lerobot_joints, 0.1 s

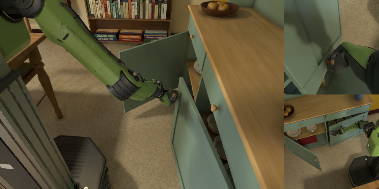R joints -20 45 70 -25 -122, 345 -631 573, 78 -60 -16, -22 -3 -97, 14, tips 16 33 124, 21 59 125, 4 63 126, -12 56 121. Torso joints 569. Camera -458 -511 1232, 76 7 -64, 9 -100 0
{"j1.pos": -20.1, "j2.pos": 44.9, "j3.pos": 69.7, "j4.pos": -24.7, "j5.pos": -121.9, "grip.pos": 14, "thumb_x.pos": 16.4, "thumb_y.pos": 32.7, "thumb_z.pos": 123.7, "index_x.pos": 21.0, "index_y.pos": 59.1, "index_z.pos": 125.5, "middle_x.pos": 3.8, "middle_y.pos": 63.4, "middle_z.pos": 125.6, "ring_x.pos": -12.3, "ring_y.pos": 55.5, "ring_z.pos": 121.1, "t1.pos": 569.3}

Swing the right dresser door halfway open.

{"j1.pos": -29.2, "j2.pos": 46.1, "j3.pos": 80.9, "j4.pos": -24.7, "j5.pos": -122.8, "grip.pos": 0, "thumb_x.pos": 16.6, "thumb_y.pos": 47.0, "thumb_z.pos": 119.5, "index_x.pos": 20.4, "index_y.pos": 47.7, "index_z.pos": 121.6, "middle_x.pos": 4.7, "middle_y.pos": 57.7, "middle_z.pos": 123.4, "ring_x.pos": -12.4, "ring_y.pos": 55.4, "ring_z.pos": 121.2, "t1.pos": 569.4}
